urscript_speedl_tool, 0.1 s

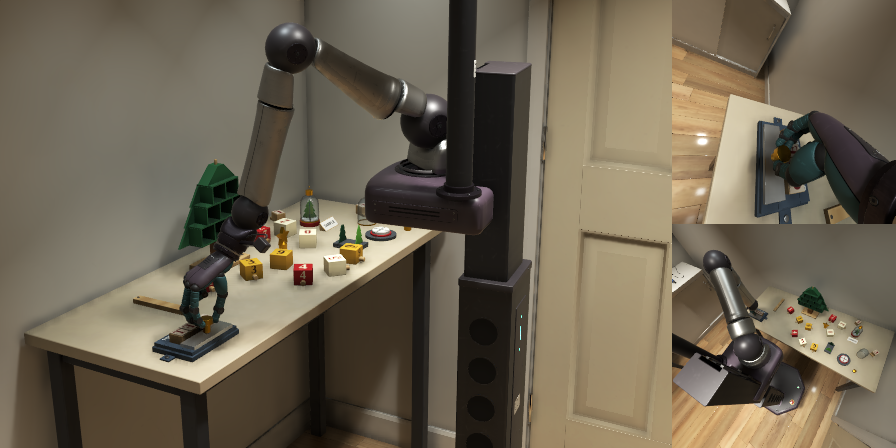R -277 802 1836, -2 100 -2, -84 -2 -54, 20, tips 13 29 124, 24 63 125, 7 66 125, -11 43 56, -22 42 51. Base. Camera 863, 0 31 95, 100 1 0

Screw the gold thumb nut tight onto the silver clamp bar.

speedl(in_tool([0.000, 0.000, 0.000, 0.00, 0.00, 0.00]), a=5)
rq_move(241)
set_thumb([0.000, 0.000, 0.000])
set_index([0.000, 0.000, 0.000])
set_middle([0.000, 0.000, 0.000])
set_ring([0.000, 0.000, 0.000])
set_little([0.000, 0.000, 0.000])
set_base([0.000, 0.000, 0.00])
